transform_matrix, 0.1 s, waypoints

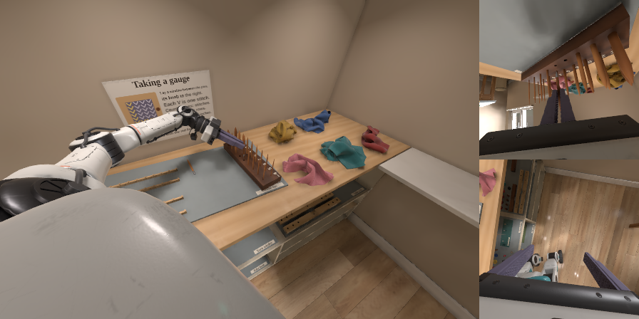R 274 -280 331, 15 4 -99, -29 -95 -8, 128. L 554 432 135, 54 -68 -50, 78 62 0, 7. Base. Head 42 41. Camera 132 57 545, 56 51 -66, 67 -74 0
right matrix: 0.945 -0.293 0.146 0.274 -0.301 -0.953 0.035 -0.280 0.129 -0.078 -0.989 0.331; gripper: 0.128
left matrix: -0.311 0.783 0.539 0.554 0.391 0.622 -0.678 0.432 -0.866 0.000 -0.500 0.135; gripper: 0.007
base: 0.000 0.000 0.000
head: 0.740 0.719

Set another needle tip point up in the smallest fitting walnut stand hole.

right matrix: 0.947 -0.287 0.143 0.275 -0.294 -0.955 0.030 -0.280 0.128 -0.070 -0.989 0.331
left matrix: -0.308 0.785 0.537 0.555 0.397 0.619 -0.678 0.432 -0.865 0.004 -0.502 0.131; gripper: 0.000
head: 0.738 0.720
